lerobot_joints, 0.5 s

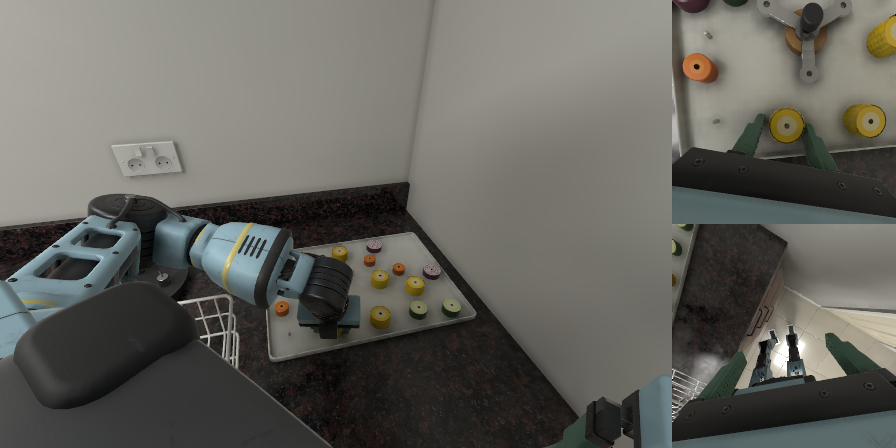R joints 166 16 -136 135 135 -45 73, 268 -111 254, 12 0 -99, 0 -100 0, 110. L joints 81 57 -98 122 51 -82 -76, 399 288 23, 30 19 -94, 54 -84 0, 52. Torso joints 522. Base. Head 35 34. Camera 77 51 554, 68 47 -56, 57 -82 0
{"right_j1.pos": 166.4, "right_j2.pos": 16.5, "right_j3.pos": -135.7, "right_j4.pos": 135.2, "right_j5.pos": 135.3, "right_j6.pos": -44.8, "right_j7.pos": 72.9, "right_grip.pos": 100, "left_j1.pos": 80.9, "left_j2.pos": 56.8, "left_j3.pos": -97.8, "left_j4.pos": 122.1, "left_j5.pos": 51.2, "left_j6.pos": -81.6, "left_j7.pos": -75.6, "left_grip.pos": 47, "t1.pos": 521.8, "forward.pos": 0.0, "left.pos": 0.0, "turn_left.pos": 0.0, "pan.pos": 34.9, "tilt.pos": 34.1}

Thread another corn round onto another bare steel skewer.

{"right_j1.pos": 166.5, "right_j2.pos": 16.5, "right_j3.pos": -135.7, "right_j4.pos": 135.2, "right_j5.pos": 135.4, "right_j6.pos": -44.8, "right_j7.pos": 72.9, "right_grip.pos": 100, "left_j1.pos": 83.0, "left_j2.pos": 58.1, "left_j3.pos": -96.3, "left_j4.pos": 123.9, "left_j5.pos": 54.0, "left_j6.pos": -83.5, "left_j7.pos": -76.7, "left_grip.pos": 30, "t1.pos": 521.8, "forward.pos": 0.1, "left.pos": -0.1, "turn_left.pos": 0.0, "pan.pos": 34.8, "tilt.pos": 34.1}
